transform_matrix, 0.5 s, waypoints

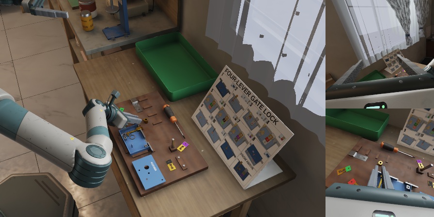R 563 -419 73, 70 -10 -71, -14 -99 0, 13. L 557 -101 512, 56 -83 -7, -83 -55 -12, 128. Base. Camera -51 -1135 1125, 51 47 -72, 67 -74 0
right matrix: 0.701 -0.139 0.700 0.563 -0.099 -0.990 -0.097 -0.419 0.706 -0.001 -0.708 0.073; gripper: 0.013
left matrix: -0.057 -0.828 0.558 0.557 -0.128 -0.548 -0.826 -0.101 0.990 -0.119 -0.074 0.512; gripper: 0.128
base: 0.000 0.000 0.000

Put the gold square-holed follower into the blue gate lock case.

right matrix: 0.680 -0.267 0.683 0.592 -0.186 -0.964 -0.191 -0.425 0.709 0.003 -0.705 0.072; gripper: 0.034
left matrix: -0.056 -0.828 0.558 0.556 -0.128 -0.548 -0.826 -0.101 0.990 -0.118 -0.075 0.512
